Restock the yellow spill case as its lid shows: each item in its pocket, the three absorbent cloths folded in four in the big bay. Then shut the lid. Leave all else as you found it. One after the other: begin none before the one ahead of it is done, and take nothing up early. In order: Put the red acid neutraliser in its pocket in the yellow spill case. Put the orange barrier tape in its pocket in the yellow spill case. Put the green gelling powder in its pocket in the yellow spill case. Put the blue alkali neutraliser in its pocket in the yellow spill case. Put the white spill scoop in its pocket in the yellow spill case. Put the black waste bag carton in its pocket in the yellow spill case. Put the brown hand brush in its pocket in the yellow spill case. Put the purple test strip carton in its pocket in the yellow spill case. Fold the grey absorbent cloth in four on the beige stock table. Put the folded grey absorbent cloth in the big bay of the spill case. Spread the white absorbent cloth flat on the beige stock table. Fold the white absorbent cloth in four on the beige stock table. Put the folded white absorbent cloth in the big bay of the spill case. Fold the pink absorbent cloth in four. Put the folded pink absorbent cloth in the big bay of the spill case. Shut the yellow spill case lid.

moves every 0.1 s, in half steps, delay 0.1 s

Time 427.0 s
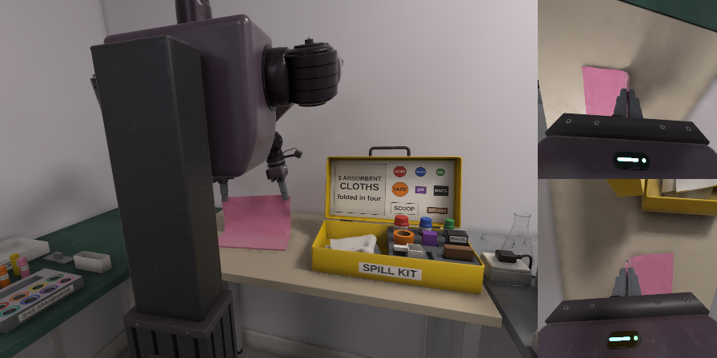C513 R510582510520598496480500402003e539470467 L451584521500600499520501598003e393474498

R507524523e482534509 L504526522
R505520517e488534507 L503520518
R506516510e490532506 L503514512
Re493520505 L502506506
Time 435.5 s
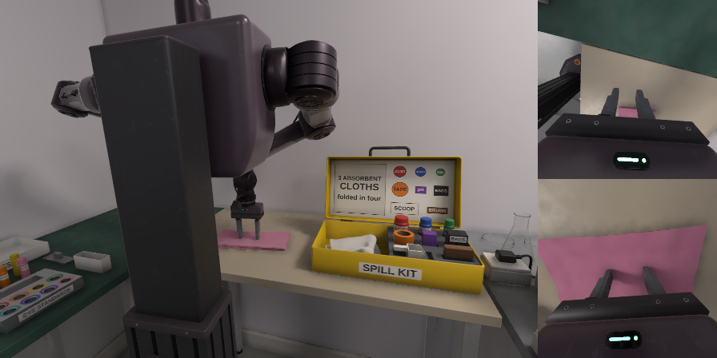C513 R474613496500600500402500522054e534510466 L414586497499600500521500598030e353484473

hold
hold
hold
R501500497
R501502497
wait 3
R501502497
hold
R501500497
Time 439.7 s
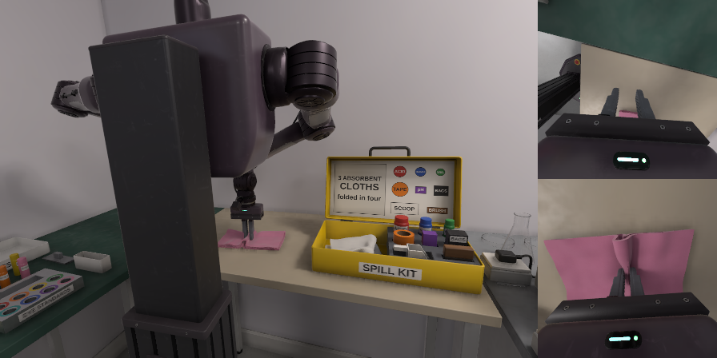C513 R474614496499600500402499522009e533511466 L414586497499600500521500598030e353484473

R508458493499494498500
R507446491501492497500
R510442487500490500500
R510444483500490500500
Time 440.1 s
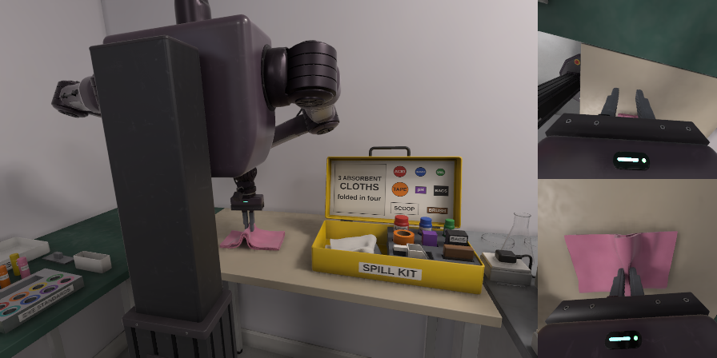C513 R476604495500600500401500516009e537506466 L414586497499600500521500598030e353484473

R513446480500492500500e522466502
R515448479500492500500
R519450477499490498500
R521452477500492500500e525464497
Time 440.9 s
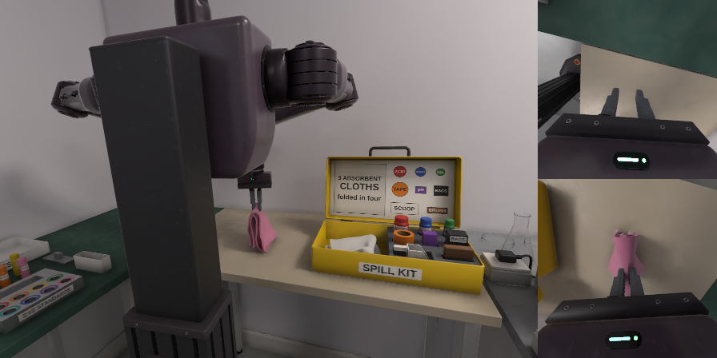C513 R485583485500600500400500506008e550490465 L414586497499600500521500598030e353484473

R538472470e536470482
R532476472
R526482479
R519486484
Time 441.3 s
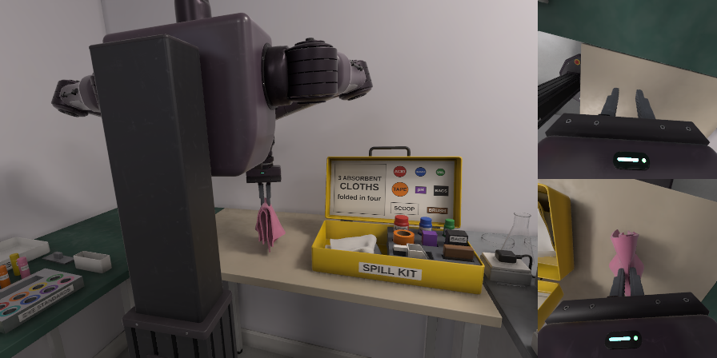C513 R492577479500600500400500506008e558483461 L414586497499600500521500598030e353484473

R511492489
hold
hold
hold
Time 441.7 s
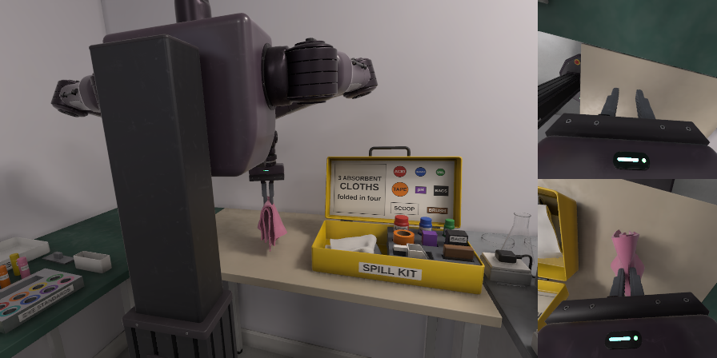C513 R494576478500600500400500506008e561482459 L414586497499600500521500598030e353484473

hold
hold
hold
hold
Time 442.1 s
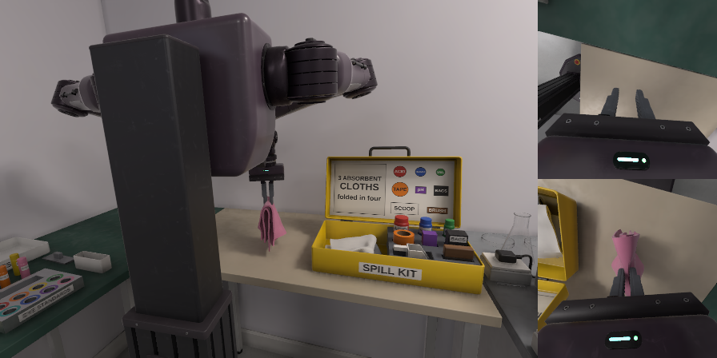C513 R494576478500600500400500506008e561483459 L414586497499600500521500598030e353484473

hold
hold
hold
hold
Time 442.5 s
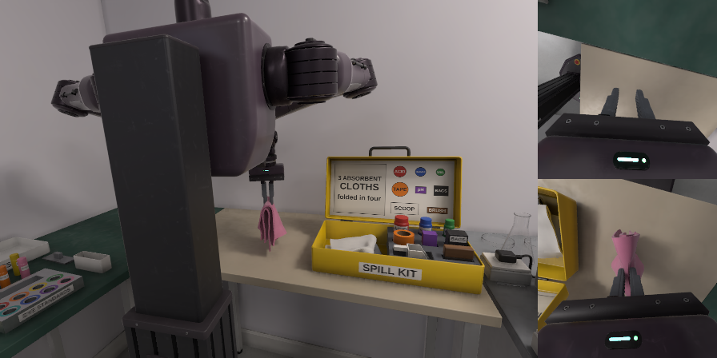C513 R494576478500600500400500506008e561483459 L414586497499600500521500598030e353484473

hold
hold
hold
R516498491500502500500
R531498486
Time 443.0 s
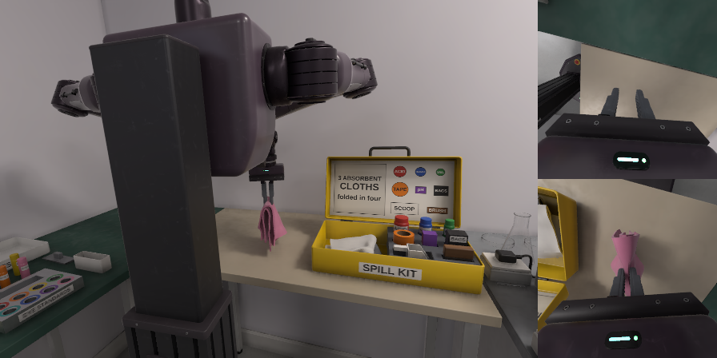C513 R494576478500600500400500506008e561483459 L414586497499600500521500598030e353484473

R544498480500504500500
R551500476500506500500
R552500475502506499500
R553500477502504499500
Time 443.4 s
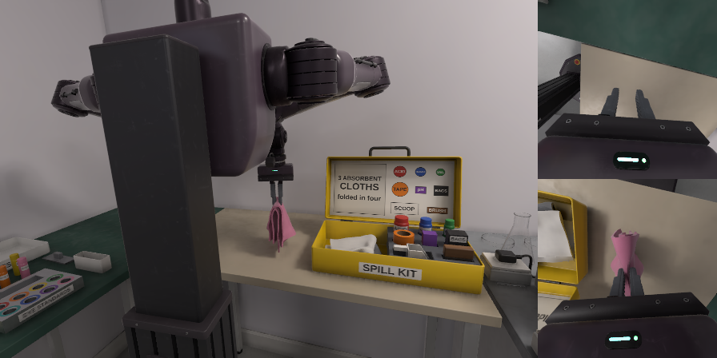C513 R503576474500600500400500510008e569483453 L414586497499600500521500598030e353484473

R553500477500506500500e541494456
R553502477499510498500e541494456
R553500477500510500500e535496454
R554502479500510500500e538502448
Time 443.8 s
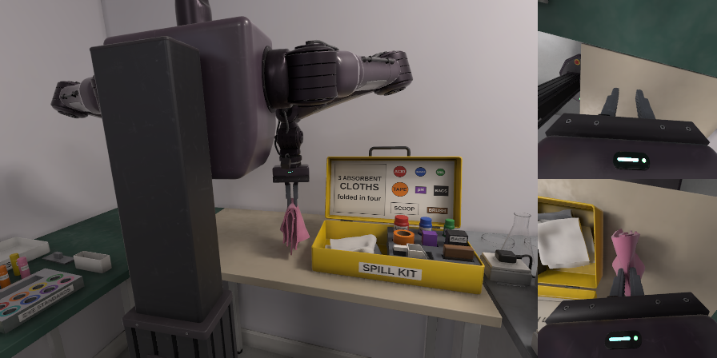C513 R515576470500600500401500515008e578482443 L414586497499600500521500598030e352484472

R554506479500510500500e535504447
R553508477500510500500
R551510477500512500500
R551512477499512498500
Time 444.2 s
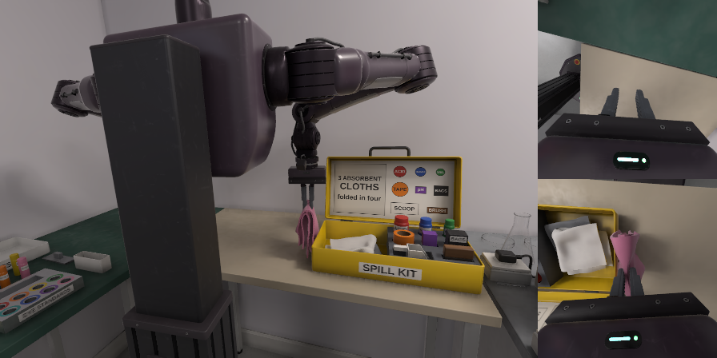C513 R527577465500600500402500522008e586482431 L414585497499600500521500598030e353484473

R552514479499510498500
R552516479500510500500
R550518480500508500500
R549518478500506500500
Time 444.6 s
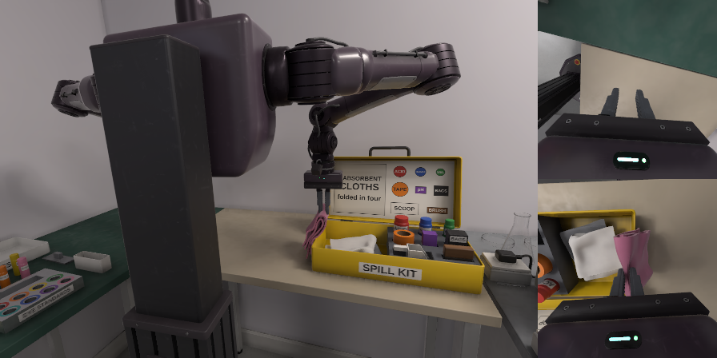C513 R538581461500600500405500530008e592484418 L414586497499600500521500598030e353484473

R549520478
R548522481
R546524482
R546524482
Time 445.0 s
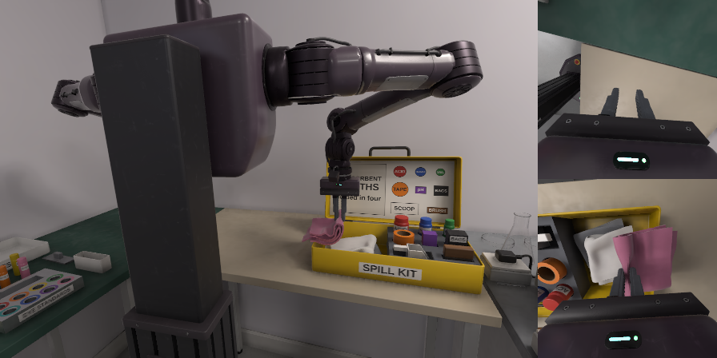C513 R549586457500600500405500532008e594486407 L414586497499600500521500598030e353484473

R546526482
R544528480
R540528482
R535526484
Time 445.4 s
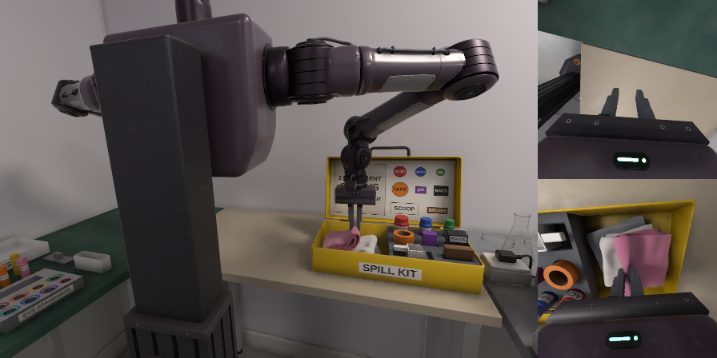C513 R560592453500600500405500532008e595488398 L414586497499600500521500598030e353484473

R525520488
R520514490
R510508494
hold
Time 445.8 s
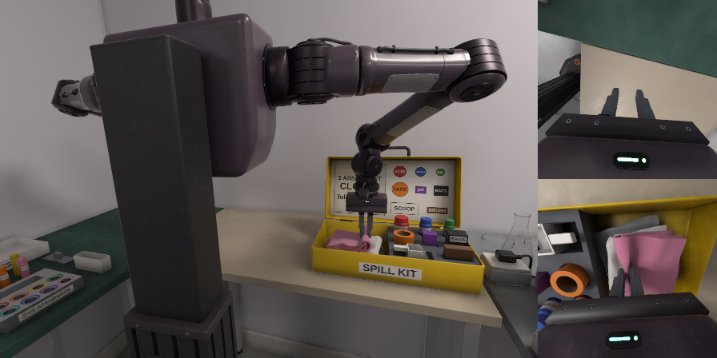C513 R566597451500600500405500532008e595489394 L414586497499600500521500598030e353484473

hold
hold
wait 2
R498498501
hold
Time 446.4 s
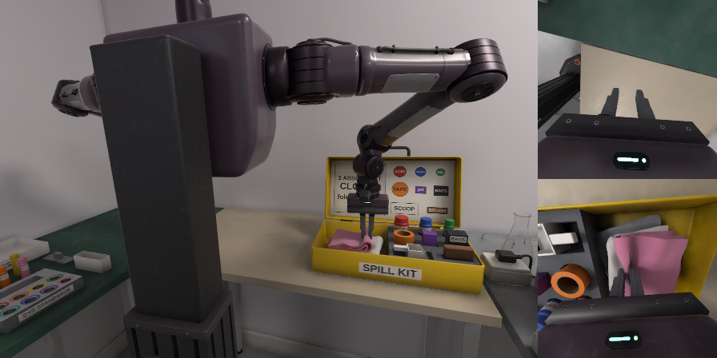C513 R566597451500600500405500532008e595489394 L414586497499600500521500598030e353484473

hold
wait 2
R501498497500500500527
R501500497
R503500497
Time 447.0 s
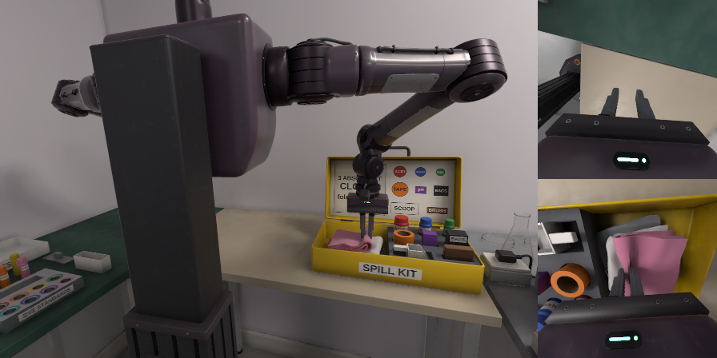C513 R566597451500600500405500532008e595489394 L414586497499600500521500598030e353484473

R504500494
R506500493502500499500
R505500496
R503500497
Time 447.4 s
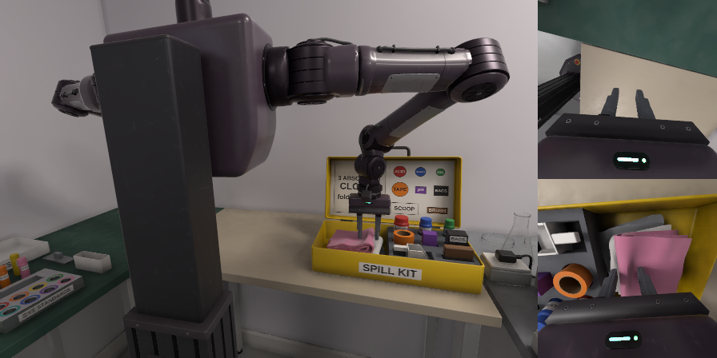C513 R568597450500600501405500532035e595489393 L414586497499600500521500598030e353484473

R503500497
hold
hold
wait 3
Re497510499
